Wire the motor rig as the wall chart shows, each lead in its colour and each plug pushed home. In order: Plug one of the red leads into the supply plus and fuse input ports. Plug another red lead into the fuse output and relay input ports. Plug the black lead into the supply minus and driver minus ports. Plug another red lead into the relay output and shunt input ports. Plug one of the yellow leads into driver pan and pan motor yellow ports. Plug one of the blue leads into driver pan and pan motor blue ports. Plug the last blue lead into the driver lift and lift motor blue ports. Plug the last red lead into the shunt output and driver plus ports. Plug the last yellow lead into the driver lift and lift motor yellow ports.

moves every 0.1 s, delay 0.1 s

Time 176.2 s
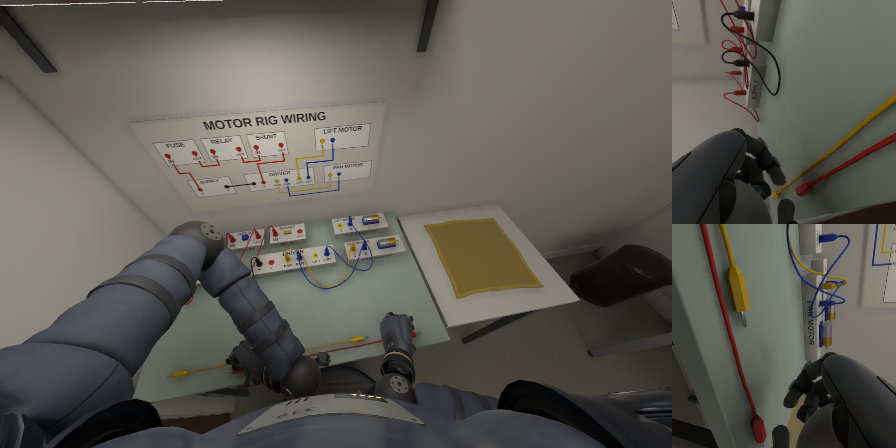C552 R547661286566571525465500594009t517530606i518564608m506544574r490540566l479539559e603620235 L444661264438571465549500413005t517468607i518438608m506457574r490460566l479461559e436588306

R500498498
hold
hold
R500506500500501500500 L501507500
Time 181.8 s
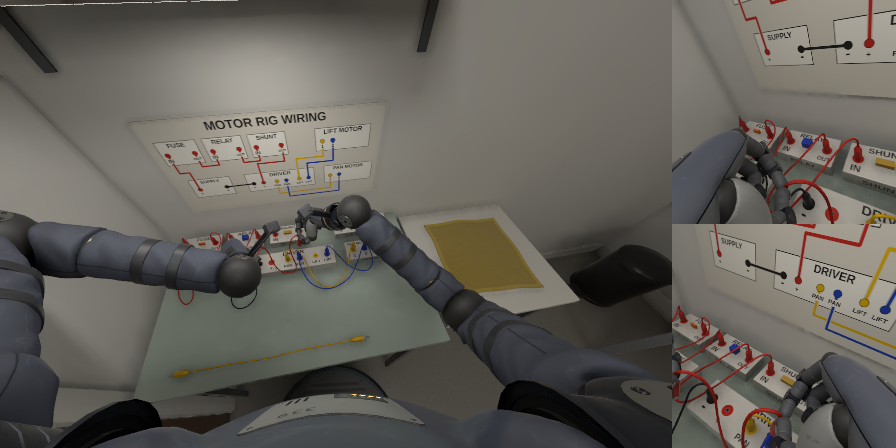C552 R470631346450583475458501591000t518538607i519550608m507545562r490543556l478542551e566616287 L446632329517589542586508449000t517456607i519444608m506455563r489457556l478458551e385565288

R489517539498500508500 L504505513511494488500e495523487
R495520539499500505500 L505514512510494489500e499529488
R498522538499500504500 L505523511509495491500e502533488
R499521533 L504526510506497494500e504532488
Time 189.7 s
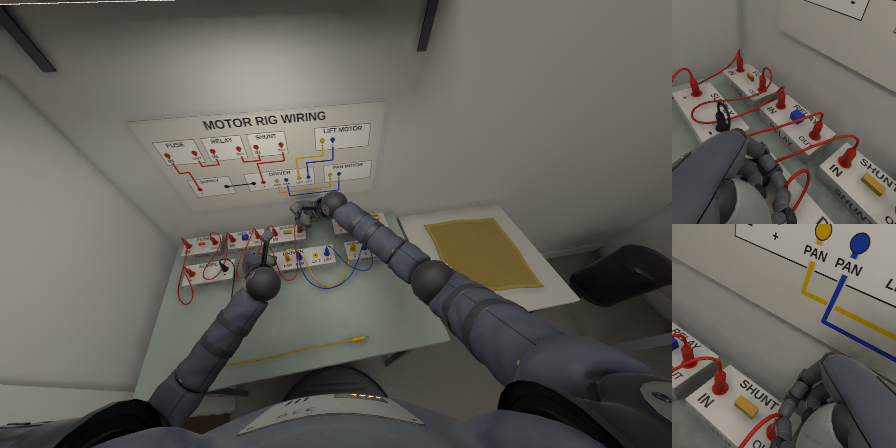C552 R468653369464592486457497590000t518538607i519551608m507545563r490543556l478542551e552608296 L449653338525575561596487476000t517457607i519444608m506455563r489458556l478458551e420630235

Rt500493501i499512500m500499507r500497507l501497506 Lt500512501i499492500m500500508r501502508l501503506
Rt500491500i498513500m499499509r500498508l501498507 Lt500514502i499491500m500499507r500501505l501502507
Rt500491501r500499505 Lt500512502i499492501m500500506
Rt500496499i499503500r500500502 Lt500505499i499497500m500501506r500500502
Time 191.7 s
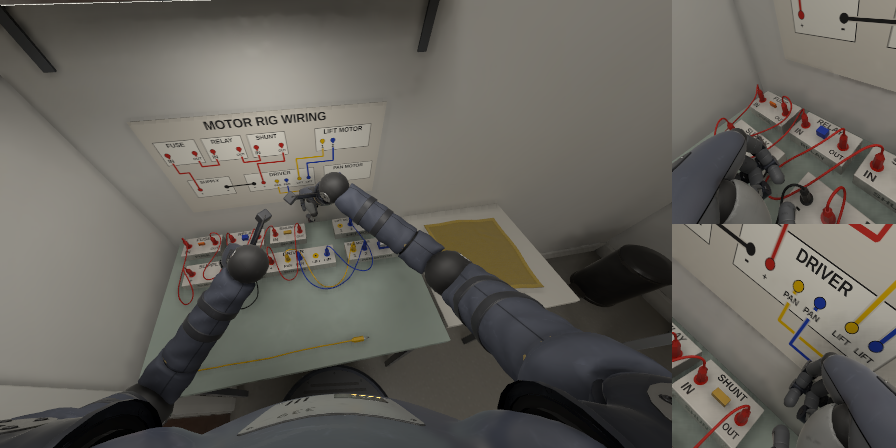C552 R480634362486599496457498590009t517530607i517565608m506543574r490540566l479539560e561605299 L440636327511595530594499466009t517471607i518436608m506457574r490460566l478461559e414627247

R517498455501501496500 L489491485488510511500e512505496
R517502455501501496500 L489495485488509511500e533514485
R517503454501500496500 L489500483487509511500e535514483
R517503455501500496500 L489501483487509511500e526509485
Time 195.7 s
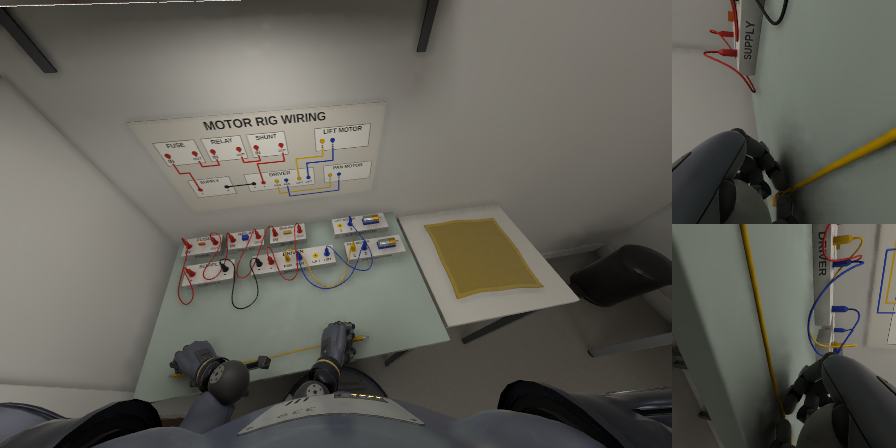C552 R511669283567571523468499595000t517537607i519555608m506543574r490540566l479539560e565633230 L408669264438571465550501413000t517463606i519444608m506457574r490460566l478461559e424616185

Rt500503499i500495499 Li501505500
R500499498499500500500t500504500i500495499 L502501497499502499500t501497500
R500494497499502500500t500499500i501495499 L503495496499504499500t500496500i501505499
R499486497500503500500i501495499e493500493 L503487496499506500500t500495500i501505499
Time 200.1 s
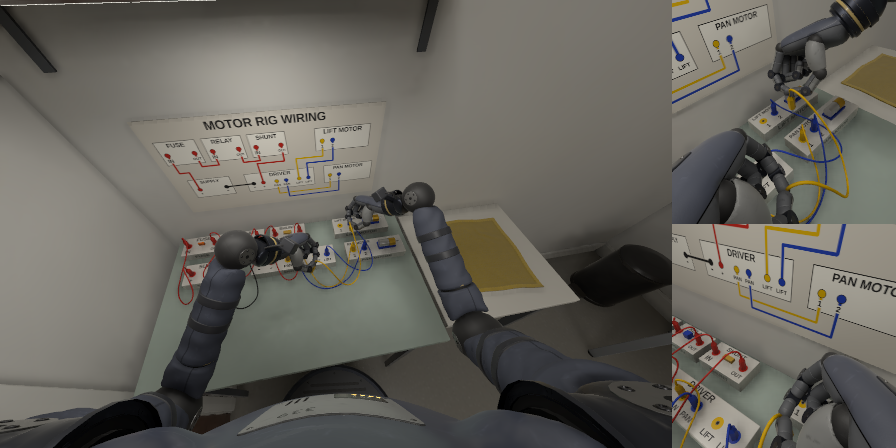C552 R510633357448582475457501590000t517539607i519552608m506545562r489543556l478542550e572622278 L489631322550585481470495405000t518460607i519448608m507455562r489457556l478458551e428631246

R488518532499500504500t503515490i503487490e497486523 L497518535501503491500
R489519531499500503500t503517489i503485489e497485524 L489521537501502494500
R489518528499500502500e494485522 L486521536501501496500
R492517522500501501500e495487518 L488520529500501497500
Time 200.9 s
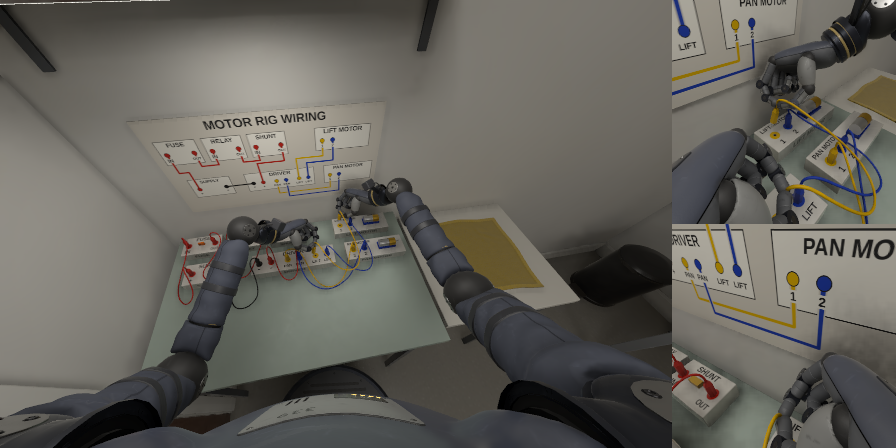C552 R503645375443577472457500590000t517539607i519551608m506545562r489543556l478542550e568612292 L484646344559578478466500406000t518460607i519448608m507455562r489457556l478458551e426628257

hold
L500500499
hold
hold
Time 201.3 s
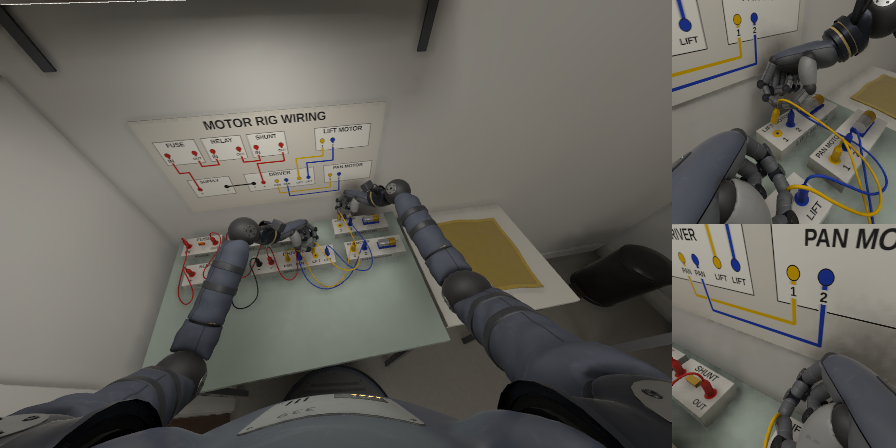C552 R503646376443578473457500590000t517539607i519551608m506545562r489543556l478542550e568612292 L484646344559578479466500406000t518460607i519448608m507455562r489457556l478458551e426628257

hold
R501502498499501499500 L502501501501500498500
R503504496497501497500 L505503502502500497500
R503505496497500497500 L504505502502500497500
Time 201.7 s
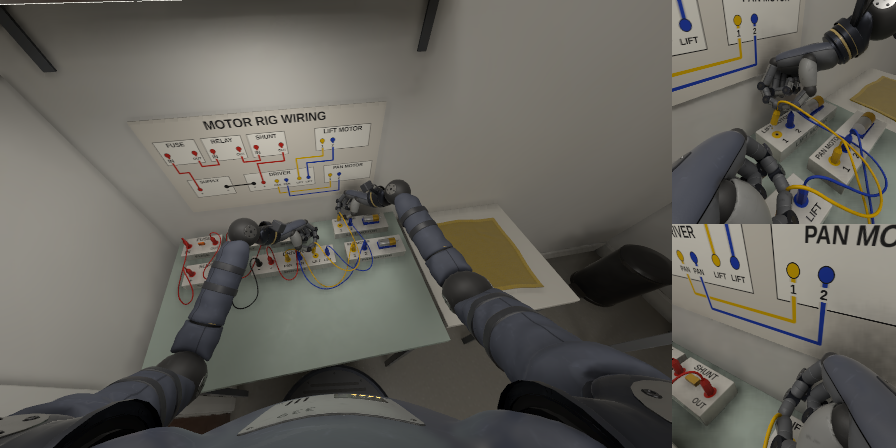C552 R504647374445578471458504591000t517539607i519551608m506545562r489543556l478542550e568612292 L486647345561577480466502406000t518460607i519448608m507455562r489457556l478458551e427628257

R503505498498499498500 L502505501502500498500
R502506500 L500505501
R501506502 L499505501
R500504502499500499500 L499504500501500499500
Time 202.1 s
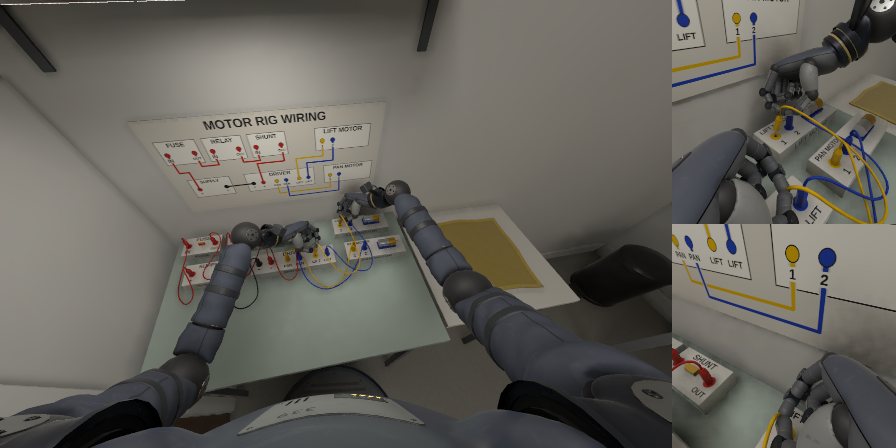C552 R504650375446578470457505590000t517539607i519551608m506545562r489543556l478542550e568611293 L486649345562576481466504406000t518460607i519448608m507455562r489457556l478458551e428629256

R499502502 L499502499501500498500
R499501501498501499500t503515491i503487491 L499501499501500498500
R499501501498500498500t502510494i502491494 L499501499501500498500
R499501501498500498500t501508495i501493495 L499501499501500498500
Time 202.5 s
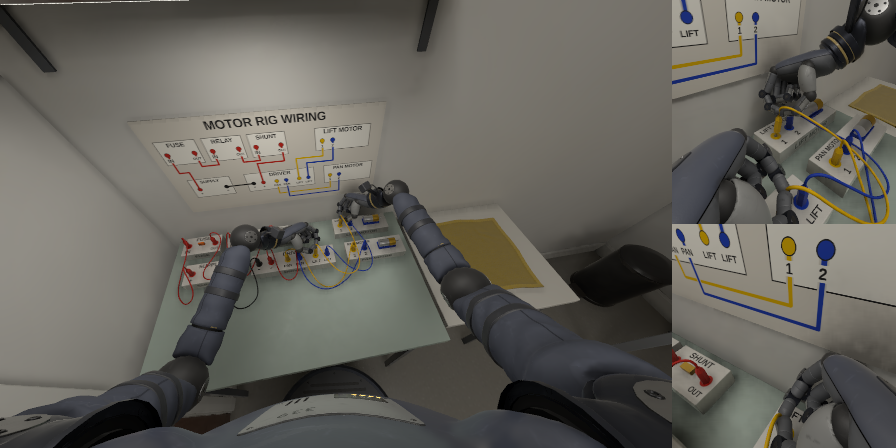C552 R504650375447579468458508590000t517539607i519552608m506545562r489543556l478542550e567610294 L485650345564575482467507406000t518460607i519448608m507455562r489457556l478458551e428629255

R499501501498500498500 L499501499501500498500
Rt502509495i502492495 L498501499501500498500
R499501501498500499500 L498502500501500498500
R499501502497500498500t502511494i502490494 L499502500502500498500
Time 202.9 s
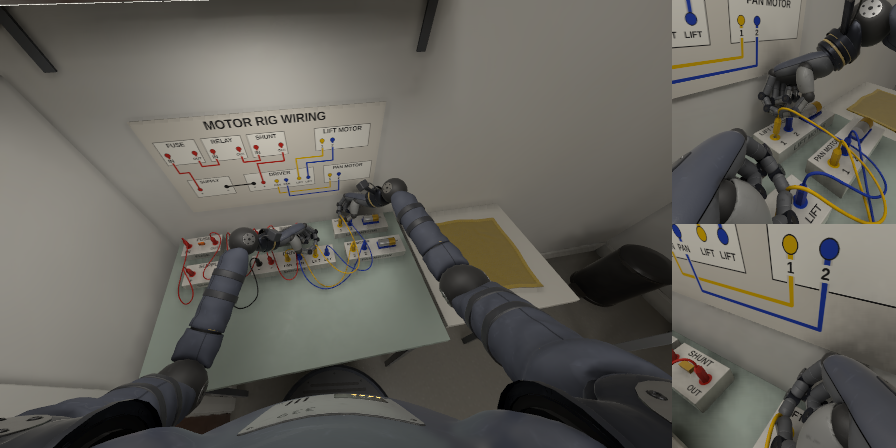C552 R504650375449579467458511590000t517539607i519552608m506545562r489543556l478542550e566610295 L485650345567573484467510406000t518460607i519448608m507455562r489457556l478458551e427629254

R499502502497499498500t502512493i502489493 L499501500
R499502503497499498500t502514492i503488492 L499502500501500498500
R498502503t502515490i502486490
Rt503517489i503485489
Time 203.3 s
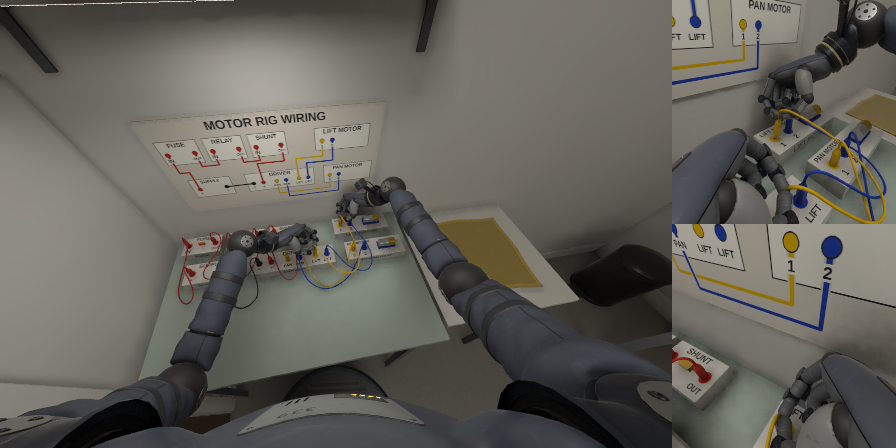C552 R504650376450580466459513590000t517539607i519551608m506545562r489543556l478542550e566609296 L485650345568572485467512406000t518460607i519448608m507455562r489457556l478458551e428630253

hold
hold
R498507504 L499507502
R498512504497498499500 L499513502e495498500
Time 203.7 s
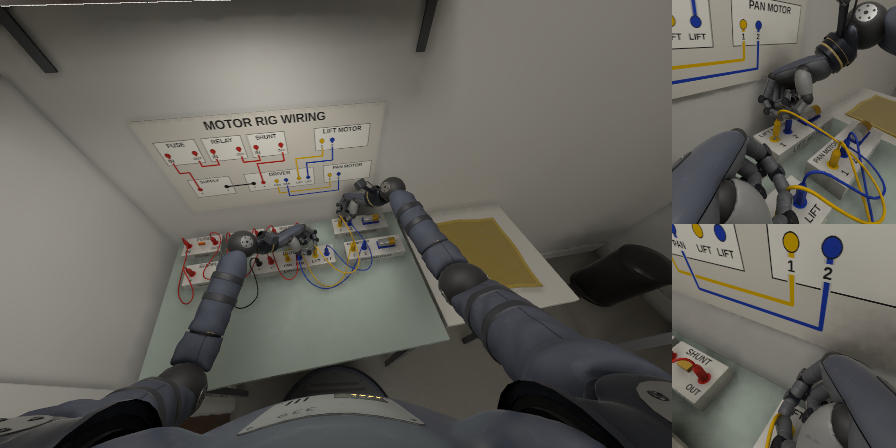C552 R503651376450580467460512591000t517539607i519551608m506545562r489543556l478542550e565609296 L485650345568572485467512406000t518460607i520448608m507455562r489457556l478458551e427630253

R498516504 L499516502e492498500
R498518504 L498518503e493499500
R499519505 L499520503e497500500
R499523504t502516490 L499521503i503515490
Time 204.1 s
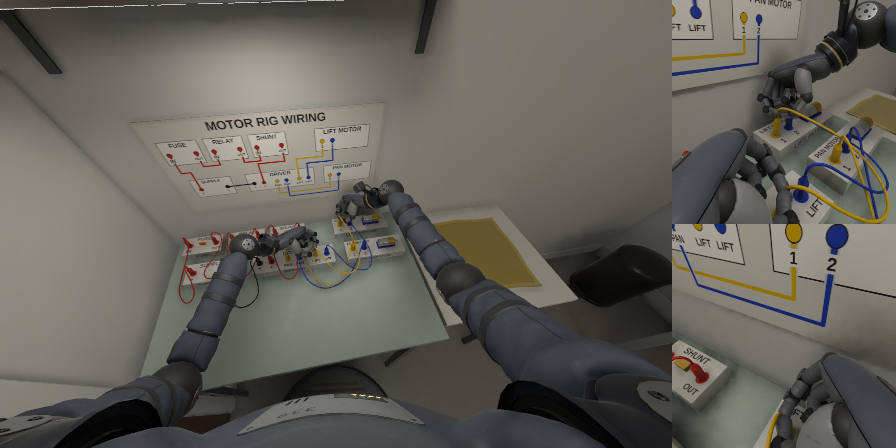C551 R503653378449580469460510591000t518539606i519551607m506545562r489543556l478542550e564609299 L484654347569571486467514406000t519460606i520448607m507455562r489457556l478458551e425629256

R500522504i503486491 L499518504
Lt501484491
hold
hold
R500510504 L499511503
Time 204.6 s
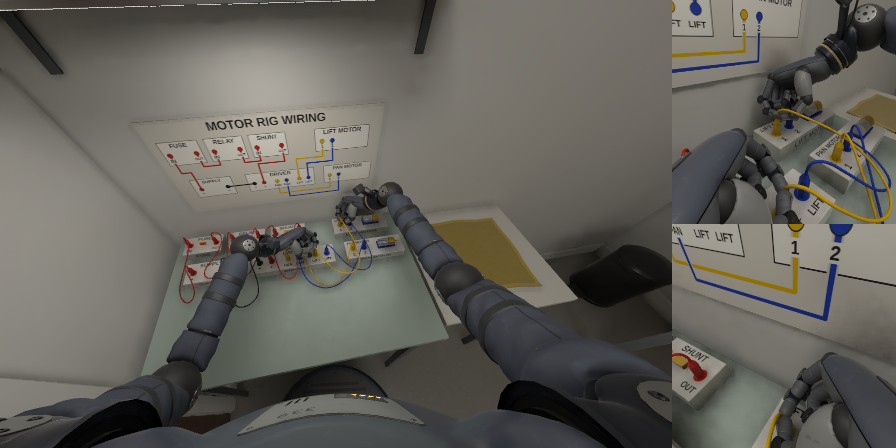C551 R503654378449580468460511591000t518539605i519551607m506545562r489543556l478542550e563609299 L484654347569571487467514406000t519460605i519448607m507455562r489457556l478458551e425629256

R500504504 L499506503
R500500504 L499502502
R500497505t502516491l500500501 L499499502
R500496505t502511494i502492494m500500502r500499502 L499499502t501490494i502509494m500500502r500501502l501501502
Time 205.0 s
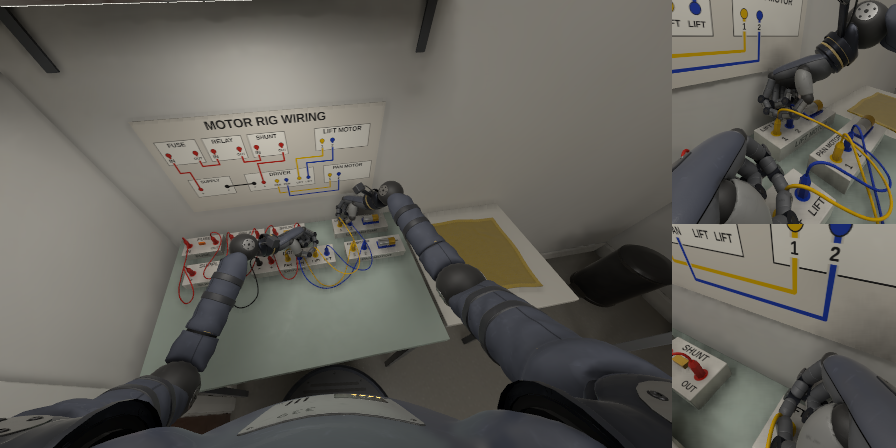C552 R503654376450580467460513591000t517539606i519551607m506545562r489543556l478542550e565609296 L484653345568572485467512406000t518460606i519448608m507455562r489457556l478458551e424629254

Rt501500499i500503499m500499507r501498506l501499503 L499500502t500501499i500497498m500501507r500502506
Rt500492500i498511500m500499510l502497506 L499500502t500509500i499489500m500501510r500501506l501503507
Rt500490501i498512501m500499506r500499508l501498507 Lt499510501i498488500r500502508l500502504
Rt500490501i498511501m500500504 Lt499509501m499500505
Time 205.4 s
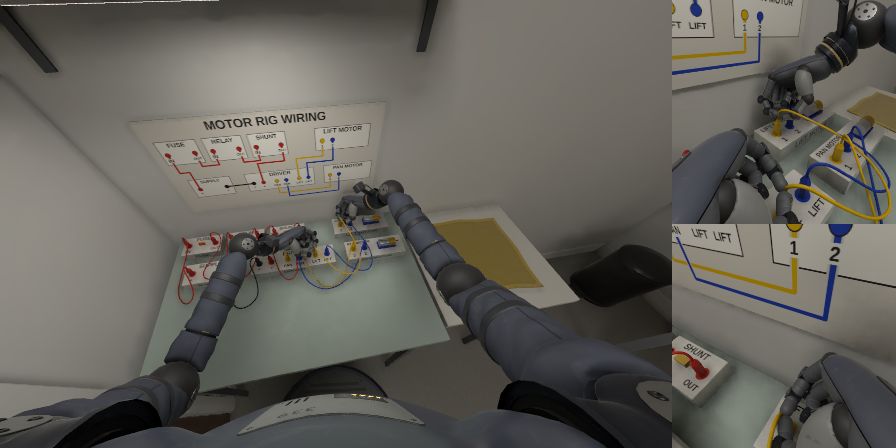C552 R503654375451580465459515590003t517534606i518560607m506544571r490541562l479539556e565609296 L484653345568572485467512406004t518467606i518439607m507457572r490459563l479461556e424629253

Rt500496500i499505500m500500505r500500506 Lt500504500i500497500l500500502
Ri499505501r500500504l500500502 Lt500500499m500500502
Rt500501500m500501505r500500504 Lt500499500i500501500m500500501
Ri499506501 Ll501500502
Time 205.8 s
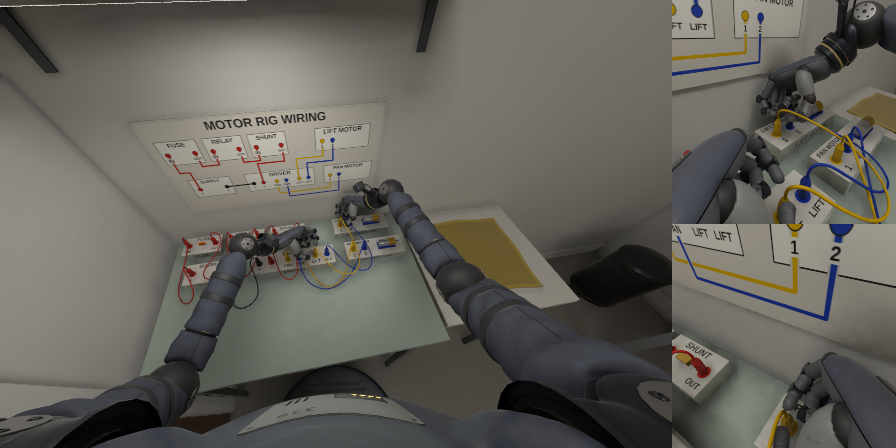C552 R503654375451579464459515590007t517530606i518561607m506543575r490540566l478539559e564609297 L484653345568572485467512406008t518470606i518436608m506457574r490460566l478461558e424629253

R500496507i499506501m499501502
L499501502
R501495508i499507501r500501501 L498500502
R503491510502500498500m500500499 L496496502501500502500
R506486512505500495500i499507501 L494493502502500505500
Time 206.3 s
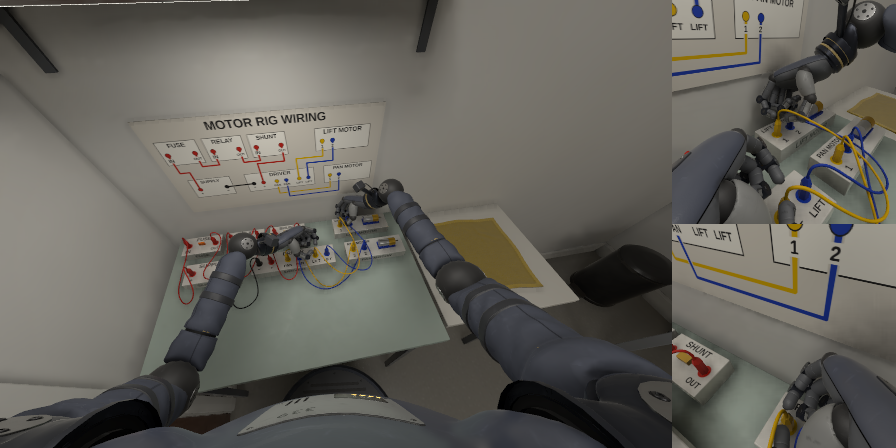C552 R504654375452580463458516589007t517531606i518562607m506544577r490540567l478539560e565608297 L484652345568572485467512406008t517470607i518436608m506457574r490460566l479461560e423629254

R508482513506500493500i499508501 L492490503502500508500
R509479512506501492500m500499498r500500499 L490486503501500510500
R507478504503505491500i498510501 L489481500501499510500
R504479493500509491500r500499498 L488478494501497510500
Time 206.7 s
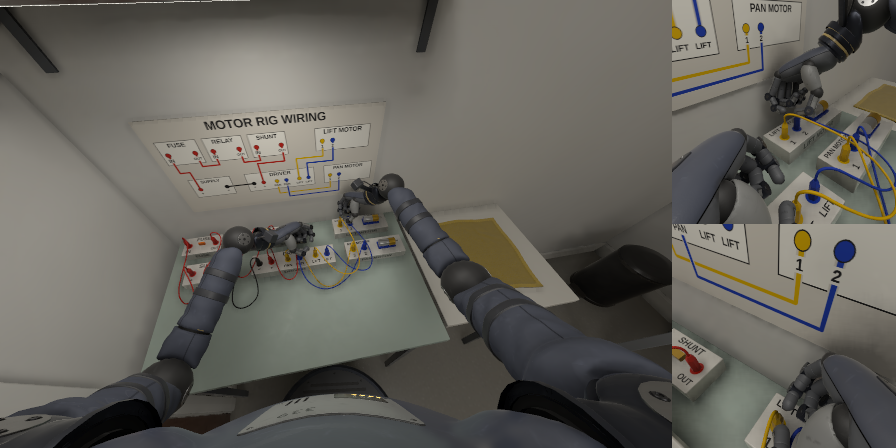C552 R507648375462588470463515592007t517531606i518562607m506543575r490541567l478539560e569608296 L479646345557581488466510406008t517470607i518436608m506457574r490460566l479461560e419627255

R501482478497512491500i498510501 L486474485500494510500
R498485465494514491500r500500499 L484473476499492511500
R496487457492516492500i500496500 L482482470499490512500
R497488455493515492500i501493500 L481494468499489513500
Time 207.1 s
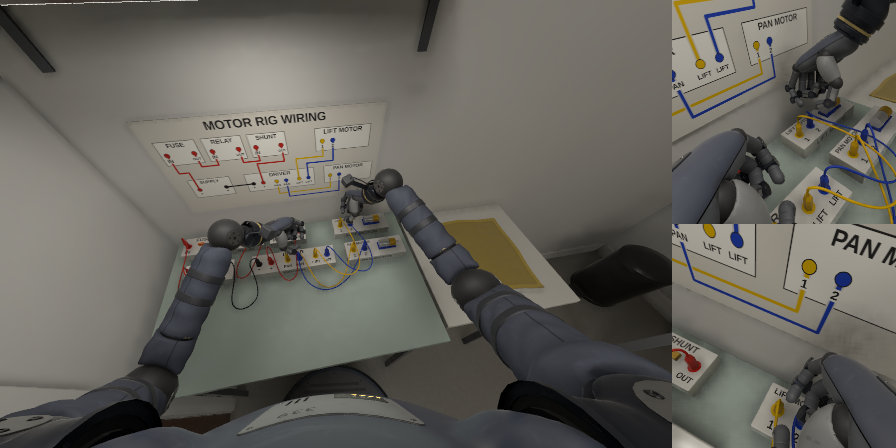C552 R507641362467590472484525596011t517530606i517571608m506543575r490540566l478539560e573612290 L472636336544589494476505403008t517470607i518436608m506457574r490460566l479461560e413626249

R502492451496512494500 L480504468499488513500
R507497447500508497500 L481508468499488513500e497503469
R513502444504501501500i500498499e531517460 L482509467498489513500
R517506444508496504500e541513450 L482508467498489513500
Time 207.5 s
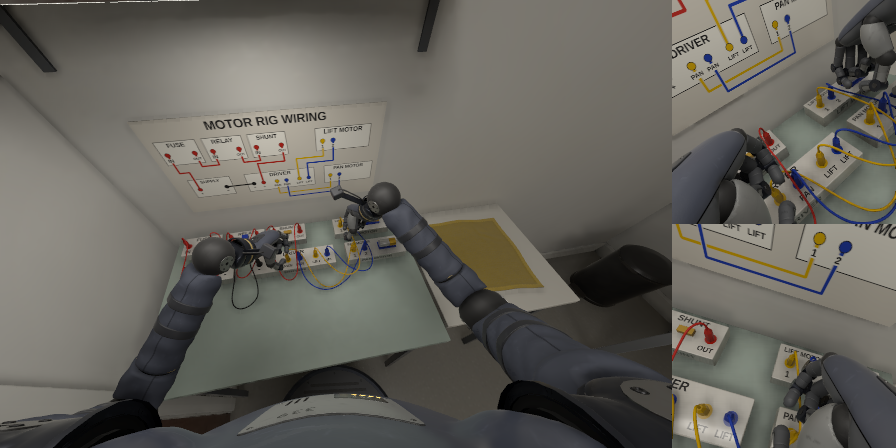C552 R510639341468592476497524597008t517530606i518565608m506543574r490540566l478539560e581619278 L463638323527596499493501400008t517470607i518436608m506457574r490460566l479461560e411627236

R519508444510494506500 L481509468498488514500
R519508445511493506500 L481510469499488514500
R517507449510494506500 L483509471499490512500
R515506454509494505500 L485508474498491511500
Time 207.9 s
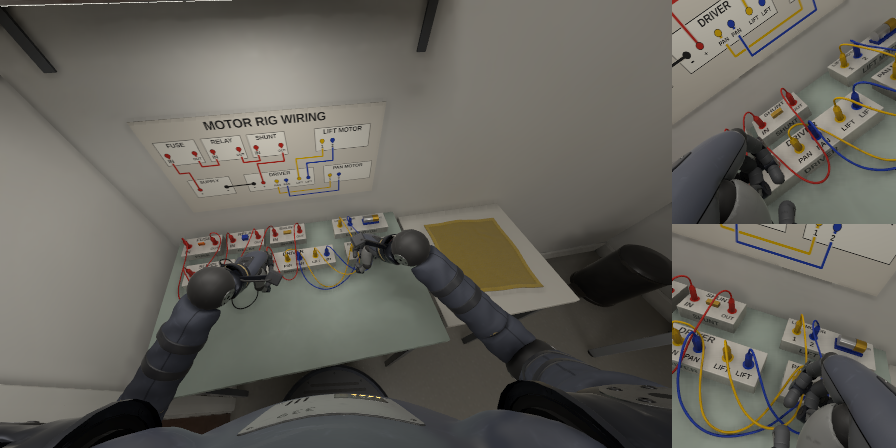C552 R516642321463592486488510599008t517531606i518564608m506543574r490540566l478539560e600620252 L455642311511599501509500400008t517470607i518436608m506457574r490460566l479461560e410626223

R512505465507496504500 L488507481498493508500
R508504477504497503500 L493505488499496506500
R503502489 L496503495
L499501499
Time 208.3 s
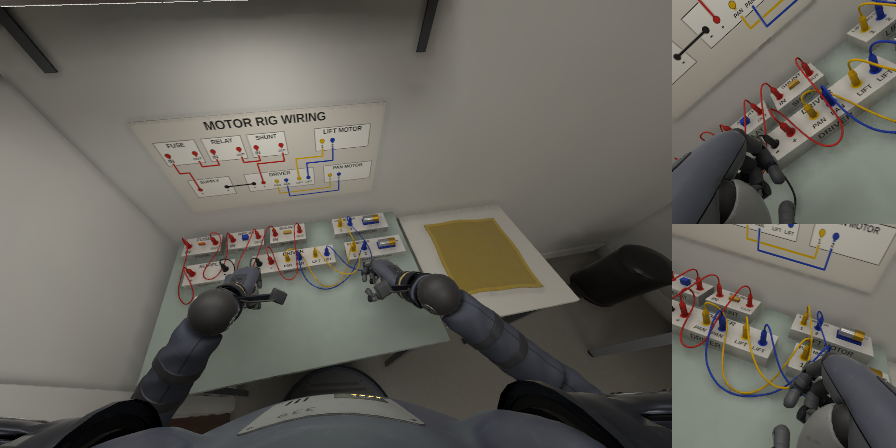C552 R520644308459591493482500598008t517530606i518564608m506543574r490540566l478539560e608616239 L450644304500600500517500402008t517470607i518436608m506457574r490460566l479461560e411625218

R500500501500500500500
L500500500500500500500
hold
hold
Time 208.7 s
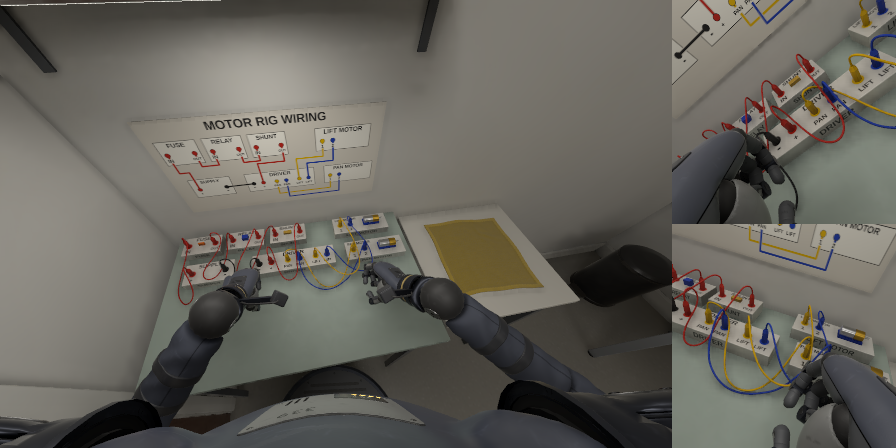C552 R521644308458591493482500598008t517531606i518564608m506543574r490540566l478539560e609616239 L450644304500600500517500402008t517470607i518436608m506457574r490460566l479461560e411625218

hold
hold
hold
hold
